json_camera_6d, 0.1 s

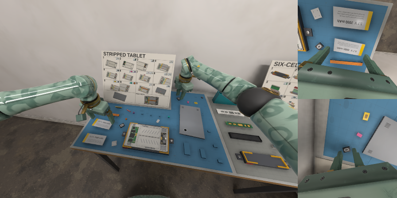R 198 -21 636, 1 70 71, 37 66 -65, 31. L -236 101 505, 1 71 70, -96 -18 19, 105. Base. Head 0 45. Camera 1290, 0 -71 -71
{"right": {"position": [0.198, -0.021, 0.636], "rotation": [0.931, -0.265, 0.253, 0.366, 0.661, -0.655], "gripper": 0.031}, "left": {"position": [-0.236, 0.101, 0.505], "rotation": [-0.265, 0.681, -0.683, -0.964, -0.182, 0.192], "gripper": 0.105}, "base": [0.000, 0.000, 0.000], "head": [-0.002, 0.785]}

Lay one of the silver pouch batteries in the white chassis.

{"right": {"position": [0.198, -0.020, 0.636], "rotation": [0.931, -0.265, 0.253, 0.366, 0.662, -0.654], "gripper": 0.031}, "left": {"position": [-0.238, 0.103, 0.508], "rotation": [-0.239, 0.685, -0.688, -0.971, -0.164, 0.174], "gripper": 0.105}, "base": [0.000, 0.000, 0.000], "head": [-0.004, 0.785]}
